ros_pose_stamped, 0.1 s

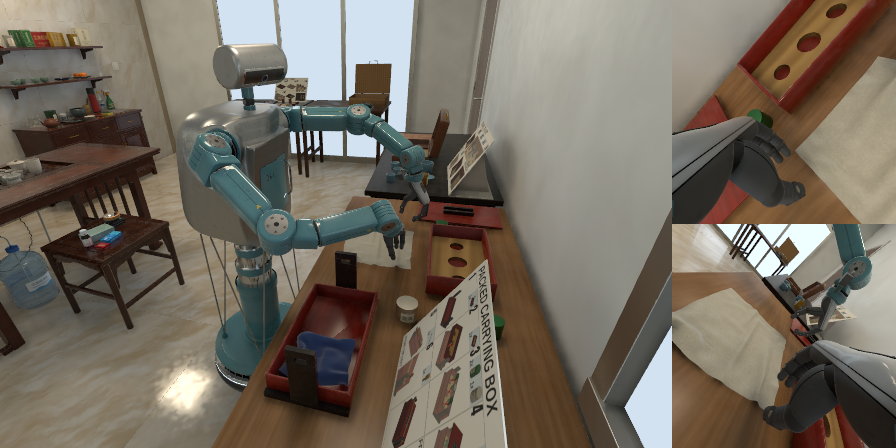R 579 -93 72, 13 11 -99, 15 98 13, 41, tips 15 19 124, 21 75 125, 4 75 125. L 596 177 73, -45 4 -89, -89 6 45, 41, tips 15 -19 125, 21 -75 125, 4 -75 125. Base. Camera 661 -1033 664, -25 85 -47, 96 27 -3
right_pose: {position: {x: 0.5792, y: -0.0926, z: 0.0722}, orientation: {x: 0.079, y: 0.993, z: 0.059, w: 0.063}}
right_gripper: {position: 0.0409}
right_thumb: {thumb_x: 0.0151, thumb_y: 0.0191, thumb_z: 0.1241}
right_index: {index_x: 0.0209, index_y: 0.0749, index_z: 0.1254}
right_middle: {middle_x: 0.0041, middle_y: 0.0749, middle_z: 0.1249}
left_pose: {position: {x: 0.5964, y: 0.1770, z: 0.0730}, orientation: {x: 0.663, y: -0.712, z: -0.172, w: 0.156}}
left_gripper: {position: 0.0408}
left_thumb: {thumb_x: 0.0150, thumb_y: -0.0190, thumb_z: 0.1246}
left_index: {index_x: 0.0211, index_y: -0.0747, index_z: 0.1255}
left_middle: {middle_x: 0.0039, middle_y: -0.0750, middle_z: 0.1251}
base: {forward: 0.0000, left: 0.0000, turn_left: 0.000}

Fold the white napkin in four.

right_pose: {position: {x: 0.5686, y: -0.0891, z: 0.0692}, orientation: {x: 0.175, y: 0.982, z: 0.053, w: 0.056}}
right_gripper: {position: 0.0417}
right_thumb: {thumb_x: 0.0153, thumb_y: 0.0184, thumb_z: 0.1241}
right_index: {index_x: 0.0208, index_y: 0.0750, index_z: 0.1248}
right_middle: {middle_x: 0.0041, middle_y: 0.0753, middle_z: 0.1249}
left_pose: {position: {x: 0.5815, y: 0.1718, z: 0.0705}, orientation: {x: 0.674, y: -0.711, z: -0.149, w: 0.136}}
left_gripper: {position: 0.0417}
left_thumb: {thumb_x: 0.0152, thumb_y: -0.0183, thumb_z: 0.1246}
left_index: {index_x: 0.0211, index_y: -0.0750, index_z: 0.1255}
left_middle: {middle_x: 0.0039, middle_y: -0.0754, middle_z: 0.1250}
base: {forward: 0.0001, left: -0.0001, turn_left: 0.000}
